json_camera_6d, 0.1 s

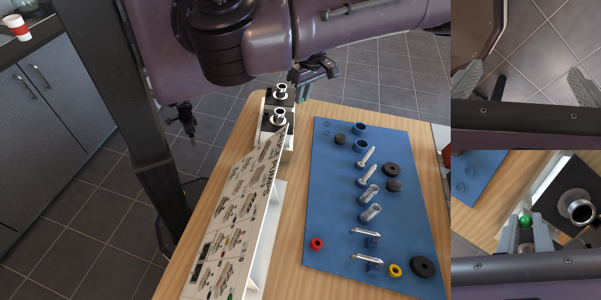R 238 -163 756, 5 61 79, -88 40 -26, 17. L -185 -74 1261, 3 62 78, -36 -72 59, 110. Base. Camera 1478, -3 -62 -78
{"right": {"position": [0.238, -0.163, 0.756], "rotation": [0.478, 0.679, -0.558, -0.877, 0.402, -0.262], "gripper": 0.017}, "left": {"position": [-0.185, -0.074, 1.261], "rotation": [-0.931, 0.302, -0.205, -0.364, -0.722, 0.588], "gripper": 0.110}, "base": [0.000, 0.000, 0.000]}

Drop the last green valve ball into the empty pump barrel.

{"right": {"position": [0.193, -0.151, 0.739], "rotation": [0.477, 0.677, -0.560, -0.878, 0.394, -0.271], "gripper": 0.014}, "left": {"position": [-0.185, -0.074, 1.260], "rotation": [-0.931, 0.303, -0.205, -0.365, -0.722, 0.588], "gripper": 0.110}, "base": [0.000, 0.000, 0.000]}
